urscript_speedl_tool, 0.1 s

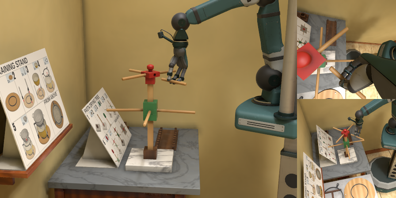R 93 356 1653, -46 80 -40, 60 60 53, 7, tips 15 36 124, 21 58 125, 4 58 125. Base. Camera 754, 0 26 97, 100 0 0

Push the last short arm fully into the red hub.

speedl(in_tool([0.050, -0.056, 0.003, -0.01, 0.10, 0.15]), a=5)
rq_move(255)
set_thumb([0.000, 0.000, 0.000])
set_index([0.000, 0.000, 0.000])
set_middle([0.000, 0.000, 0.000])
set_base([0.000, 0.000, 0.00])
